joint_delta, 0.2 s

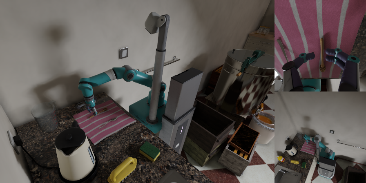R joints -76 51 51 -31 99 45, 186 483 34, 0 -7 -100, 100 1 0, 23, tips 0 -19 108, 10 18 109, -10 18 109. Torso joints 519. Camera -572 801 744, 61 -57 -56, -66 -75 4

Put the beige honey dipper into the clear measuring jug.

R500500500499501499501t500499501i500501501m500501501
